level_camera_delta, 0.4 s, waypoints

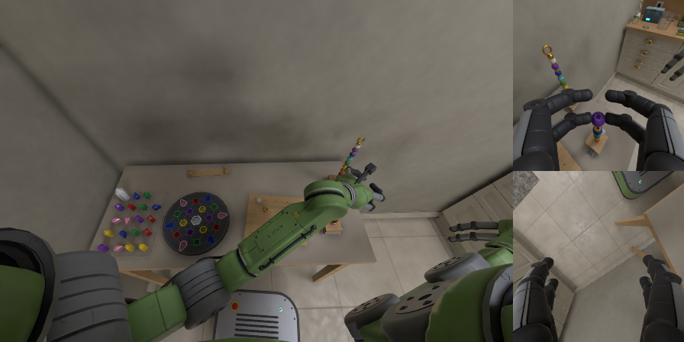R 645 596 158, 0 100 0, -83 0 56, 126, tips 18 -74 147, 18 74 147, -18 74 147, -18 -74 147. L 317 511 313, 71 53 47, 56 0 -83, 15, tips 18 16 131, 18 -16 131, -18 -16 131, -18 16 131. Base. Camera 816, 0 81 58, 100 0 0

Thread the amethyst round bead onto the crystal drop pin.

R500500500 L499531499500500500499t500500500i500500500m500505498r500494498 B500500500
